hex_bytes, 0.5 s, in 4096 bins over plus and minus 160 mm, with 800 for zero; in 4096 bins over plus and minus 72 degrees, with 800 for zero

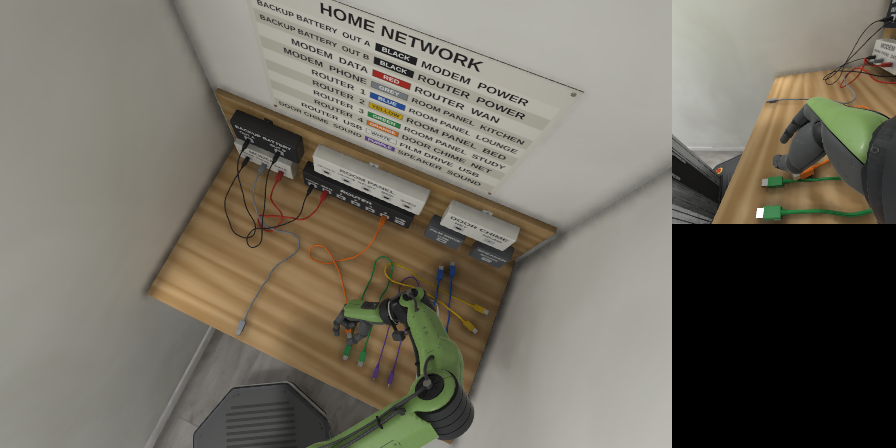R 14 1179 86, -39 74 -55, -82 -1 57, 11, tips 15 28 124, 16 66 126, 7 44 75, -10 40 66. Base. Camera 2063, -1 95 31, 100 1 0

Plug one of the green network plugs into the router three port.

7CF80683C7FF8057FEE16800800800800800800800800800800800800800800800
